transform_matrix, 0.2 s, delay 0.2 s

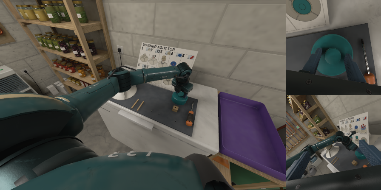R 402 -224 1223, 50 86 -7, 80 -49 -36, 110. L 628 39 917, 31 -13 -94, -40 -92 -1, 51. Camera 102 39 1355, 63 34 -70, 47 -88 0
right matrix: 0.339 0.795 0.503 0.402 -0.126 -0.492 0.862 -0.224 0.932 -0.355 -0.066 1.223; gripper: 0.110
left matrix: 0.861 -0.399 0.315 0.628 -0.378 -0.917 -0.129 0.039 0.340 -0.008 -0.940 0.917; gripper: 0.051

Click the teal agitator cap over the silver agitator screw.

right matrix: 0.338 0.795 0.503 0.401 -0.126 -0.492 0.862 -0.224 0.933 -0.355 -0.066 1.223
left matrix: 0.861 -0.399 0.315 0.628 -0.378 -0.917 -0.129 0.040 0.341 -0.008 -0.940 0.917; gripper: 0.025
